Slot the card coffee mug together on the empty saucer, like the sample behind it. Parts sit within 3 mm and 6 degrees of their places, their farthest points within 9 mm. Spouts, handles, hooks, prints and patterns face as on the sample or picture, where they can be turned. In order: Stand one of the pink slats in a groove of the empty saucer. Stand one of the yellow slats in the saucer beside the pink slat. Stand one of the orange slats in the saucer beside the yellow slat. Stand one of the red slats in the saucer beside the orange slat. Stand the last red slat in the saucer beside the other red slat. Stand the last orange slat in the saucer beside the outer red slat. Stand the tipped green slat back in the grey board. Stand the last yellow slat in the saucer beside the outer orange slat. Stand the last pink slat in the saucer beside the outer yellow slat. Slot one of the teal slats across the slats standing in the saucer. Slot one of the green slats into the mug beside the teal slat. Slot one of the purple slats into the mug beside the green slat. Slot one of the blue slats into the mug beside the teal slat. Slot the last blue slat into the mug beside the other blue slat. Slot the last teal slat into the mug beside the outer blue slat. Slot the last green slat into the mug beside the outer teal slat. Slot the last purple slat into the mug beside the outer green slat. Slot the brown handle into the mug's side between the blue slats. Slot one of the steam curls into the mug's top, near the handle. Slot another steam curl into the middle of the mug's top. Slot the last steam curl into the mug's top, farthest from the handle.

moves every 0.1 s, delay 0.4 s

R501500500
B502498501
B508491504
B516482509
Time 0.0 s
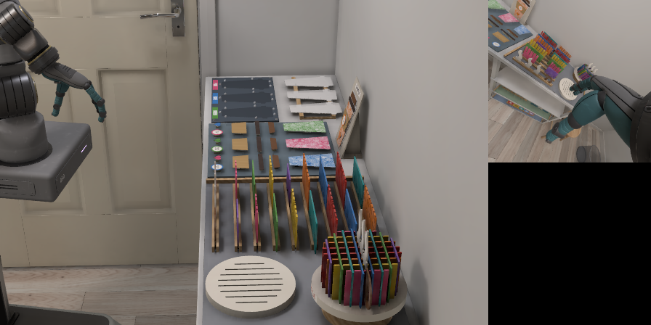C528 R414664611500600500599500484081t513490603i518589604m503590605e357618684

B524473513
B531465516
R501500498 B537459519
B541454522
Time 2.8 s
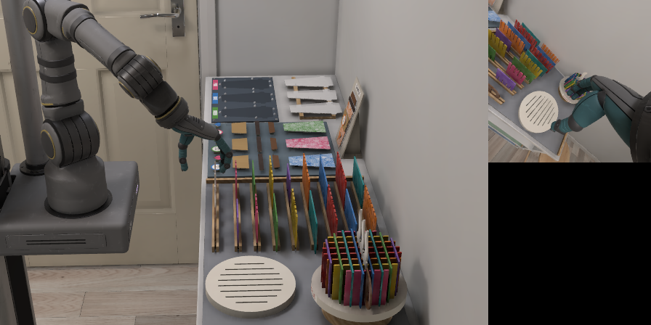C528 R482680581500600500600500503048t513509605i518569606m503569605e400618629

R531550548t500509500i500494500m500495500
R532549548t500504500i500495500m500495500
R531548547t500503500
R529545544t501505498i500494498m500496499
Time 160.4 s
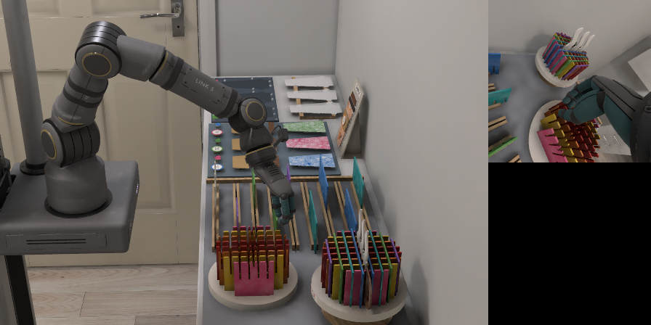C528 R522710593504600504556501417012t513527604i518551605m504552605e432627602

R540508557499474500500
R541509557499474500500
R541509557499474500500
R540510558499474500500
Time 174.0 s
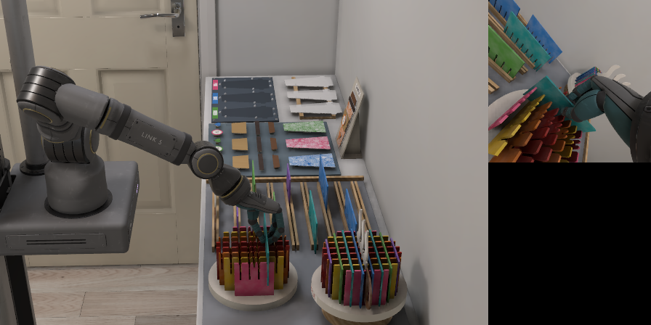C528 R509716576508599493600492502000t510532604i517544605m503544604e409637575

hold
R500495500
R500486500t500501500
R501480499501500501500
R501480497502500503500
R502484495504499505500i500501500m500501500
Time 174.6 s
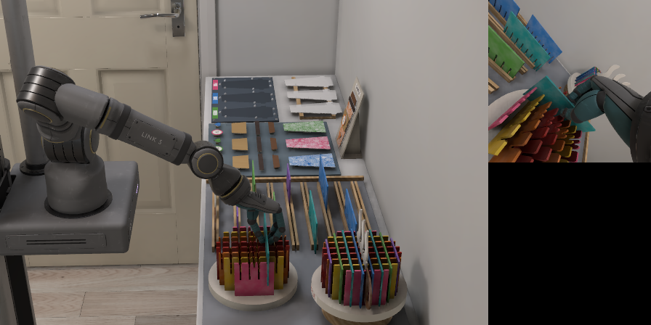C528 R509716576508599493600493502003t510530604i516546605m503546604e409637575

R502490494506499506500
R501494495505499505500t501500500i501502500
R501497497504499503500t502499500m500501500
Rm500502501
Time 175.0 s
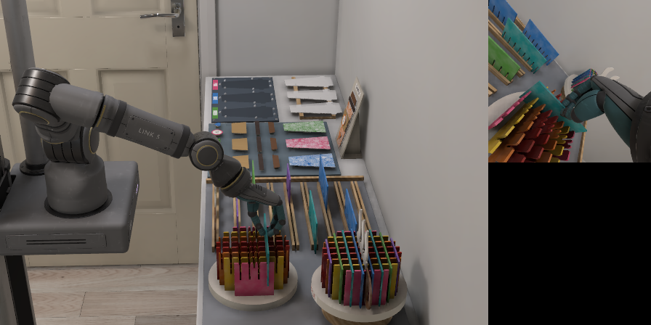C528 R509710575505600495600495502002t510531604i516546605m503546604e407639574

Ri501501501
Rt501500501
hold
Rt501500500
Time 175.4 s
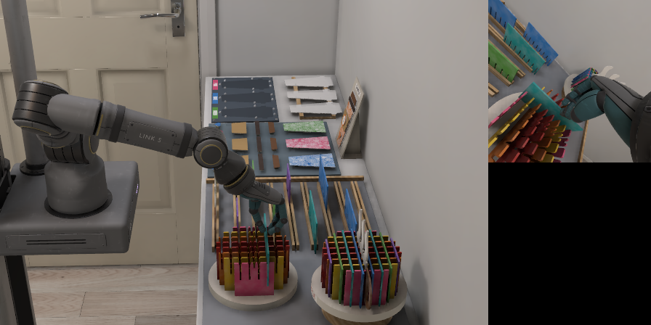C528 R509709574501600500600499503005t512530604i517548605m503548605e407643571

Rt501505500i500494500m500495500
Rt501506500
R500503500t500505500i500494499m500495500
R500507500t500502499i500496498m500499499
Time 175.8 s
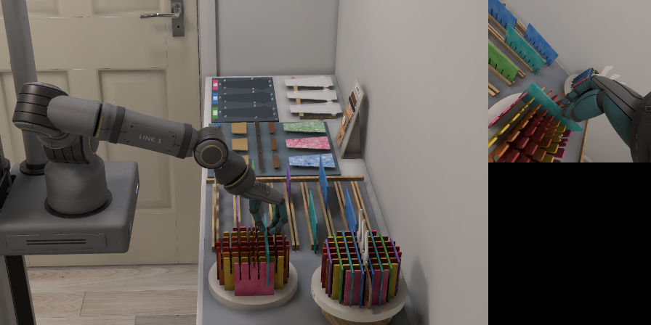C528 R509709574501600500600499503006t512530605i518548606m503549605e407643571

R500511500t500502499i500497499m500499500
R501513500
R501515500i500497499m500499500
R501516501e504504497
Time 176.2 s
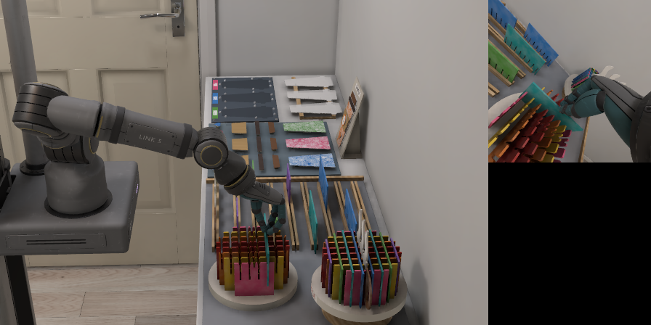C528 R509709574501600500600499503000t513534605i518543606m503544605e407643571

R500517500e504504497
R500515500e504504497
R500512500e503503498
hold
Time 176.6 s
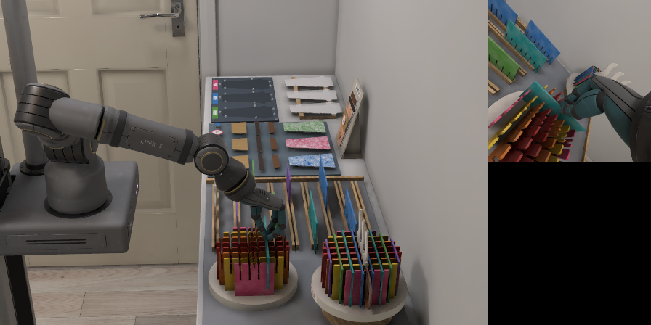C528 R509713574501600500600499503000t512534604i518542605m503543605e408643570

hold
hold
R501494501i499499500
R502485505t501499500i500501500m500502500
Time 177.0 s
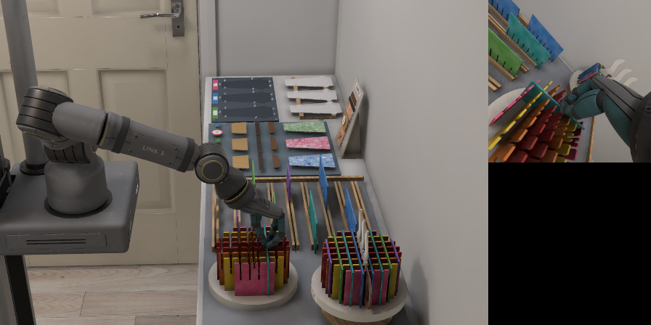C528 R509717574501600500600499503000t512535604i518542605m503543605e409644569

R504478520t501495500i500506500m500506500
R506477538t501493500i499505499m500508500
R508485555t500494500i500510500m500507500e514474524
R509496564500500501500t500496500i500506500e521472529
R510507567i500504500e528473534
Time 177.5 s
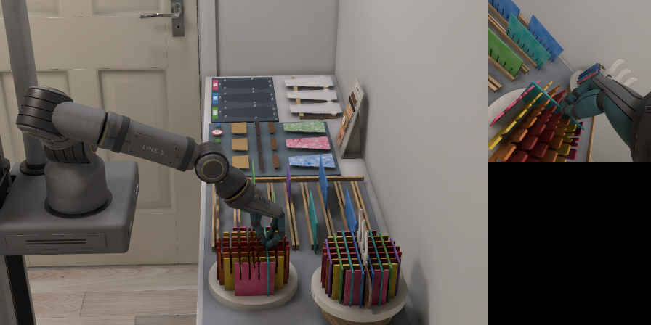C528 R509715575501600500600499503000t512534604i518543606m503544605e409643571

R510516567e533475538
R509520565e534479541
R508520560e533483540
R507516549
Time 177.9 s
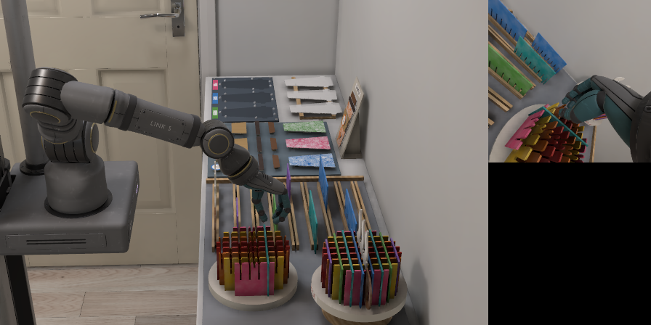C528 R512710591501600500600499503011t513528604i518551605m503551605e414634579

R505512536
R503507522
hold
hold
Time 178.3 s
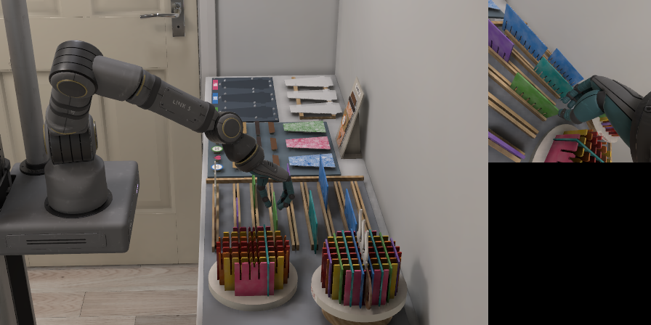C528 R514716611500600500600500503012t513527604i518552605m503552605e425628591

hold
hold
hold
R501505499
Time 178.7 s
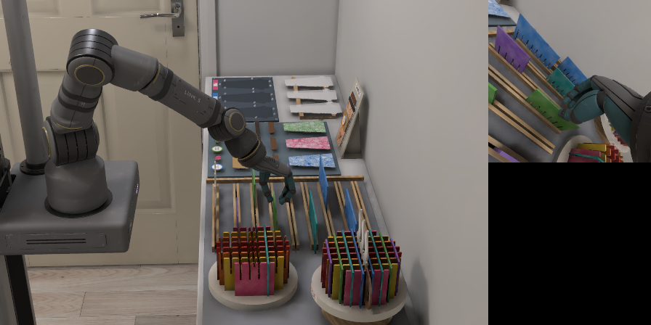C528 R515719618500600500600500503012t513527604i518552605m503552605e428627595

R501511498
R500516498
R500517498
R499517499
R499515500
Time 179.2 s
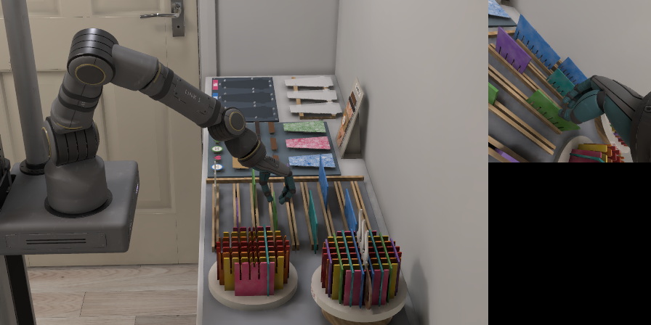C528 R515720618500600500600500503012t513527604i518552605m503552605e428628596

R499510500
hold
hold
hold
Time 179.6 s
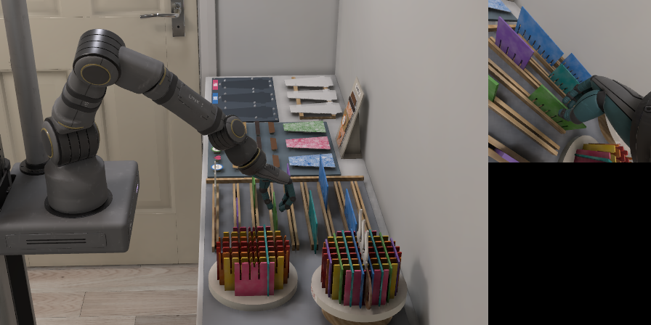C528 R515725618500600500600500503012t513527604i518552605m503552605e431628597

hold
Rt500505500i500493499m500494500
Rt501507500i500492499m500492499
hold
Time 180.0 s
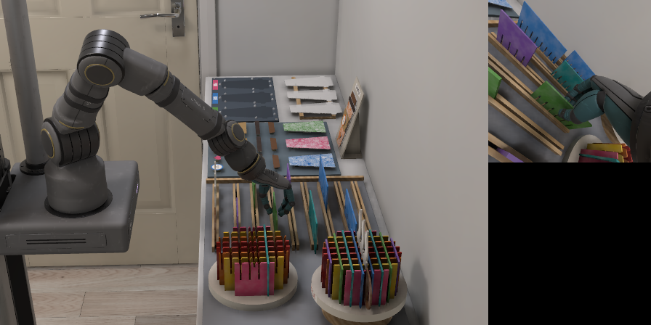C528 R515727618500600500600500503012t513527604i518552605m503552605e432629597

hold
Rt500504499i500497500m501497499
Rt500507498i500496499m501496498
Rt500509497i499494499m501495498
Rt500511496i499494498m500495497
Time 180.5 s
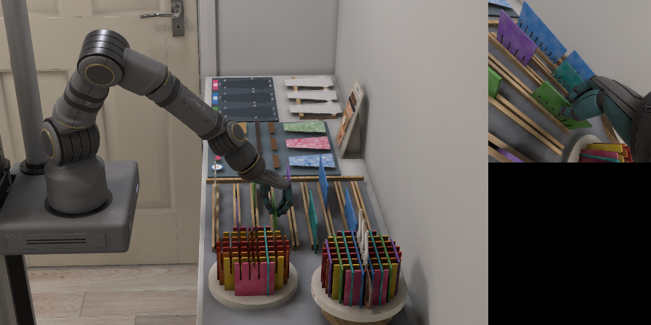C528 R515727618500600500600500503001t513532605i518545605m503545604e432629597

Rt501513495i499494497m500494497
Rt501514494i500497498m499494496
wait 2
Rt499501500i500498499m501499500
Rt499502500i500497499m502498500
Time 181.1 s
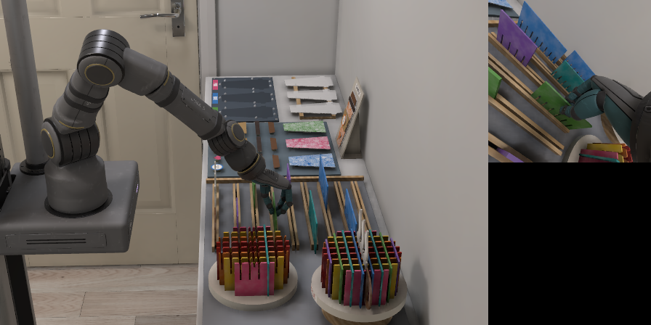C528 R515727618500600500600500503000t513534604i517545605m503544604e432629597

Rt500503500i500496499m502497500
Rt500507499i500495498m502496499
R501496500t501509498i499494498m501496498
R501487500t501511496i499494497m500496497
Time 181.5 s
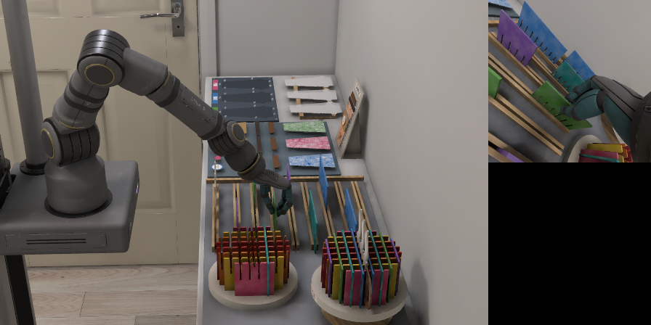C528 R515727618500600500600500503000t512532605i518545605m503545604e432629597

R501474499
R500461499
R500449500e472495489
R500440500e469497486
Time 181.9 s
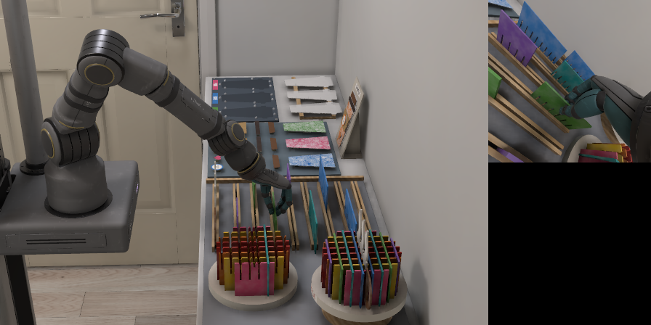C528 R515726618500600500600500503000t513533605i518544605m505544604e431628597

R499442492
R497451477
R496467460
R497481445
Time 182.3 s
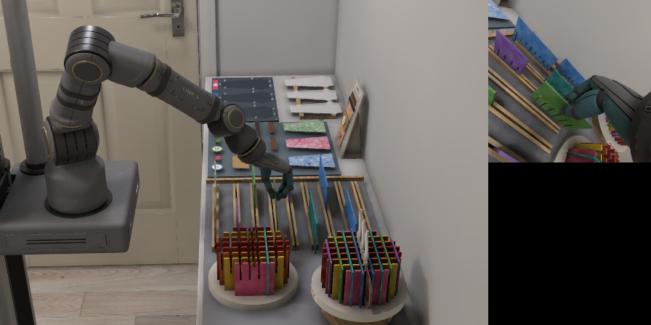C528 R515709618501600500600500502000t513533605i517544604m504544604e424626595

R498492436
R499498432
R499500433e488527465
R499501435
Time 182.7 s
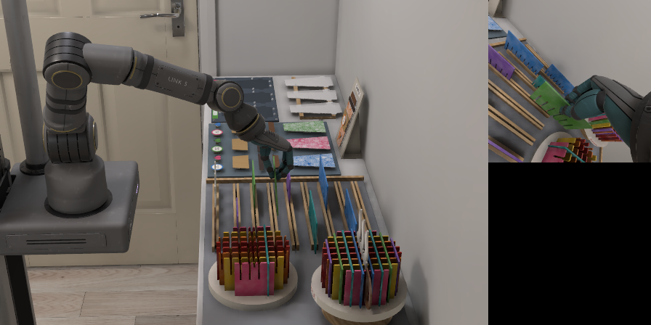C528 R514699608500600500600500503000t513533605i517544604m504544604e415628588

R498501444
R499501455
R499500471
R500500484
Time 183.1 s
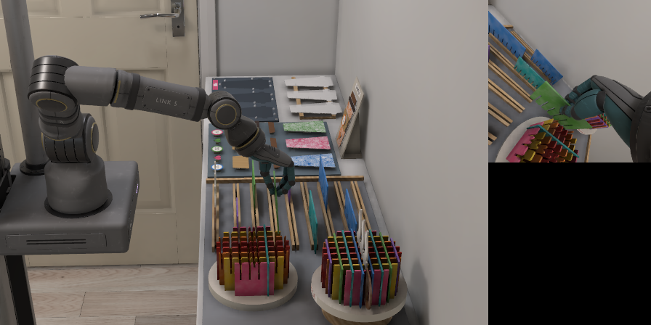C528 R514698588500600500600500503000t513533605i517544604m504544604e411636577

hold
hold
hold
hold
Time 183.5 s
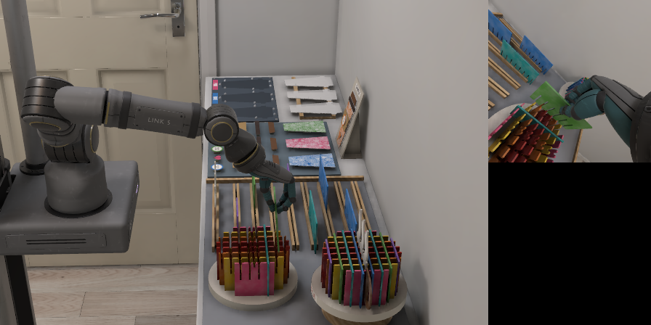C528 R514698576500600500600500503000t513533605i517544604m504544604e410641572

R500505500501498499500
R499509500501497498500
R499510500
hold
hold
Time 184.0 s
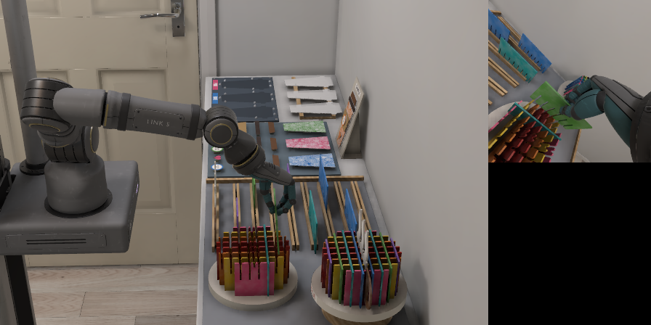C528 R514699575500600500600500503000t513533605i517544604m504544604e410641572

hold
hold
R500500500
R500501500
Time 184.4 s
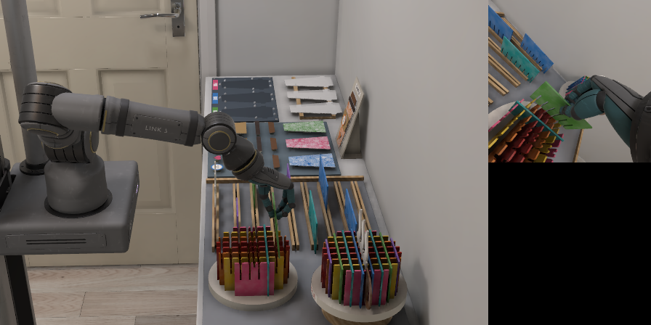C528 R513701575502600501600498505000t513533605i517544604m504544604e409643571

R500505500
R500511500
R500516501
R501520501
R500523501
R501524500
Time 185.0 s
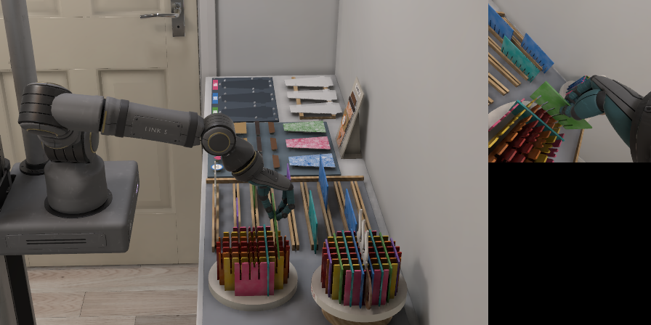C528 R513703575502600501600498505000t513533605i517544604m504544604e409643571

R501523500500499502500t499503499i500499500m499500500
R502521500500499504500t500505498
R502517500500500506500t500507497m498500500
R502513500500500506500t501509496m498499500
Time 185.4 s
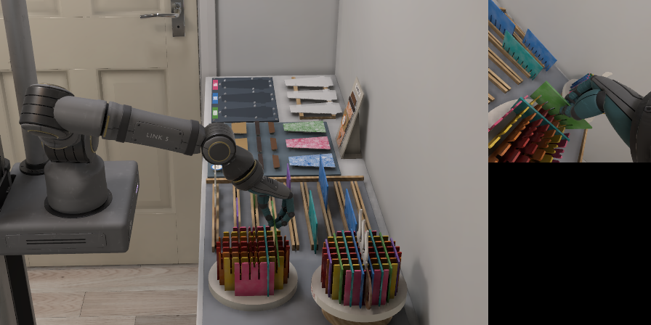C528 R513708575502600501600498505000t513533605i517544604m504544604e410644570

R502508501500500505500t501511496i500497499m499498500
Rt501512495i500495498m501497499
hold
R501502500
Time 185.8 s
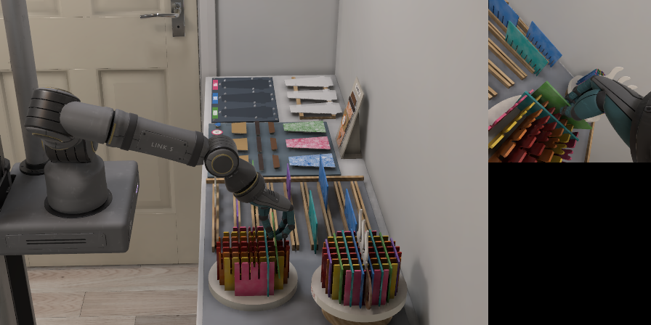C528 R513714575498600501600502506000t512533604i518545605m503545604e414645569

hold
hold
Rt500501500i500499499m501499499
Rt500501500i500499500m500499500
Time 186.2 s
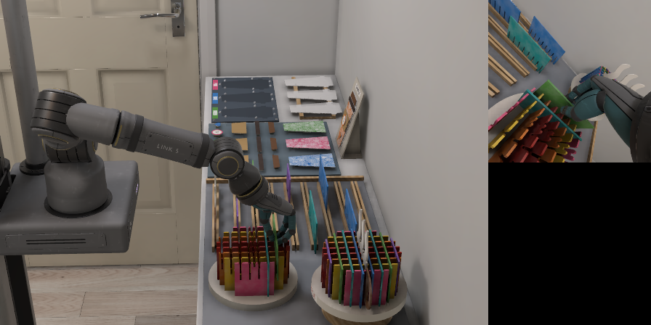C528 R514716575495600501600505506000t512534603i518545605m503545605e415645569

Rt500499500i500501500m500501500
R501498500i500501500
R500492500t500499500i500502500m500502500e498500500
R500484500t500498500i500503500m500503500e496499500
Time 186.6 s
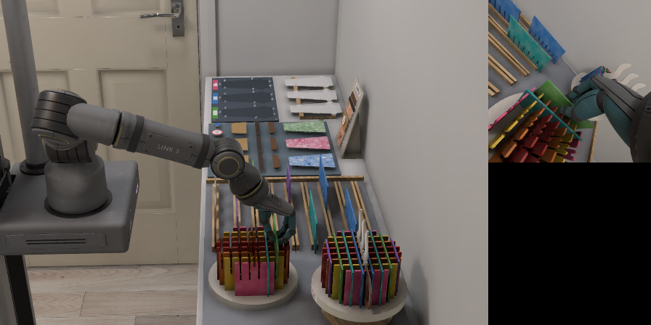C528 R514716575495600501600505506000t512533604i518546605m503546605e415645569

R500479499500501499500t500497500i500503500m500503500
R500479498499502498500
R500484497499502496500i500502500m500503500
R500489497499502495500t501498500i500502500
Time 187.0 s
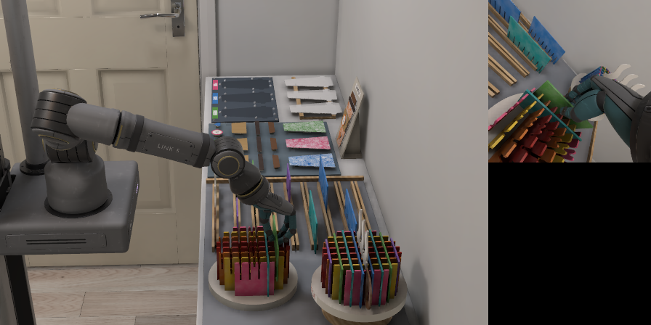C528 R514714575495600501600505506004t512531604i518548605m503548605e415645569

hold
hold
R501499499500501499500
Rt500499500
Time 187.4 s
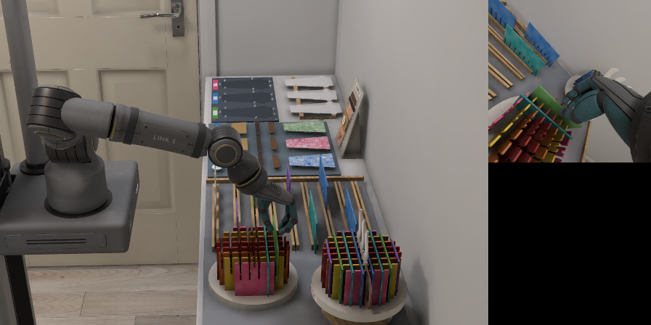C528 R514708574499600500600501504010t512529604i518551605m503551605e412643570

hold
hold
Rt500501500i499498500m501498500
Rt500503500i499496500m501496500
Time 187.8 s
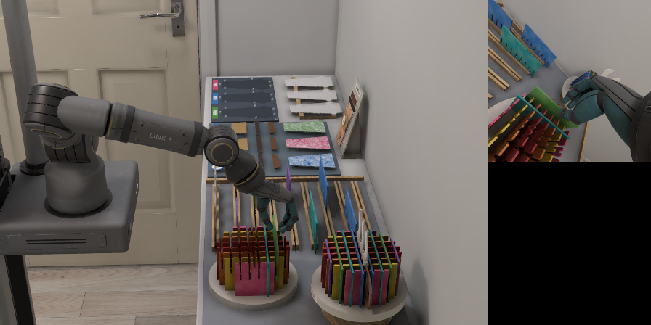C528 R514708574500600500600500503012t513527604i518551605m503552605e411643571

hold
Rt500503500i500496500m500496500
Rt500503500i500496500m500496500
Ri500496500m500496500
Rt500503500i500495500m500496500
Rm500497500
